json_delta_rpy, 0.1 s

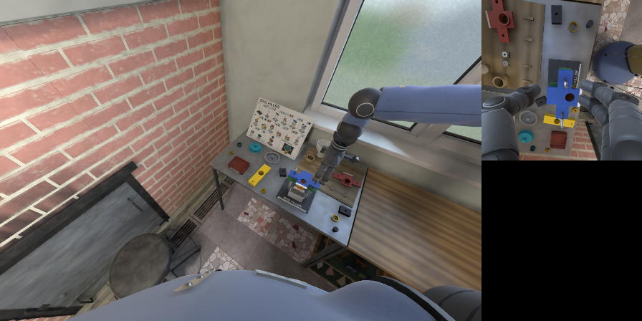R 597 -363 1042, 1 0 -100, -86 50 -1, 69, tips 0 -50 177, 15 42 178, -15 42 178. Base. Head 2 50. Camera 133 -4 1675, 64 3 -77, 4 -100 0

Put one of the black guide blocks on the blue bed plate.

{"arm": {"position": {"x": -7.9, "y": -20.5, "z": -6.9}, "rotation": {"roll": 0.2, "pitch": 0.1, "yaw": 0.2}, "grip": 0.35, "thumb": {"thumb_x": 0.0, "thumb_y": 2.1, "thumb_z": 0.0}}, "base": {"forward": 0.0, "left": 0.1, "turn_left": 0.1}}
